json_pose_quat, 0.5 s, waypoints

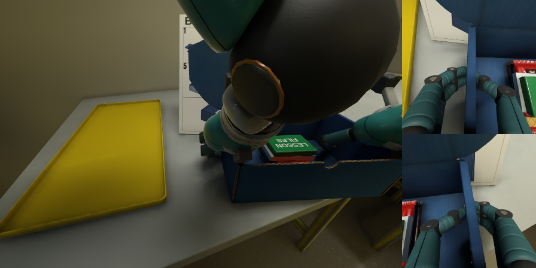R 489 -243 847, 65 -1 -76, 6 -100 6, 3, tips 0 -12 143, 12 8 145, -12 8 146. L 443 -5 851, 62 11 -77, 16 -99 -1, 7, tips 0 14 146, 12 -11 147, -12 -10 148. Base. Head 7 33. Camera 196 11 1045, 83 10 -55, 12 -99 0
{"right": {"position": [0.489, -0.243, 0.847], "rotation": [0.019, 0.937, 0.041, 0.347], "gripper": 0.003, "thumb": [0.000, -0.012, 0.143], "index": [0.012, 0.008, 0.145], "middle": [-0.012, 0.008, 0.146]}, "left": {"position": [0.443, -0.005, 0.851], "rotation": [0.031, -0.939, -0.075, -0.335], "gripper": 0.007, "thumb": [0.000, 0.014, 0.146], "index": [0.012, -0.011, 0.147], "middle": [-0.012, -0.010, 0.148]}, "base": [0.000, 0.000, 0.000], "head": [0.122, 0.580]}

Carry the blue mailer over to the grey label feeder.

{"right": {"position": [0.488, -0.243, 0.848], "rotation": [0.017, 0.936, 0.041, 0.348], "gripper": 0.000, "thumb": [0.000, 0.004, 0.135], "index": [0.012, -0.007, 0.138], "middle": [-0.012, -0.010, 0.136]}, "left": {"position": [0.444, -0.005, 0.852], "gripper": 0.000, "thumb": [0.000, -0.011, 0.133], "index": [0.012, 0.008, 0.139], "middle": [-0.012, 0.011, 0.138]}}
